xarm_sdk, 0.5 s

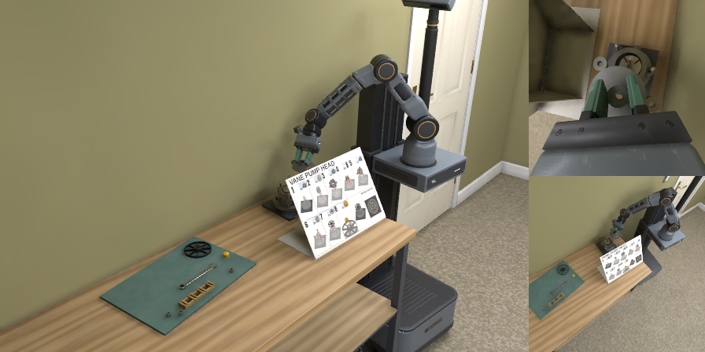R -152 -494 196, 26 -63 -73, -93 -38 0, 31. Base. Camera 1322 -1861 1097, -71 56 -43, 63 78 -2
arm.set_servo_cartesian([-152.1, -494.4, 195.5, 179.9, -42.8, -67.7])
arm.set_gripper_position(283)
base.move(0.0, 0.0, 0.0)

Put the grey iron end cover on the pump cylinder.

arm.set_servo_cartesian([-153.3, -558.5, 190.3, 179.4, -43.7, -66.0])
arm.set_gripper_position(0)
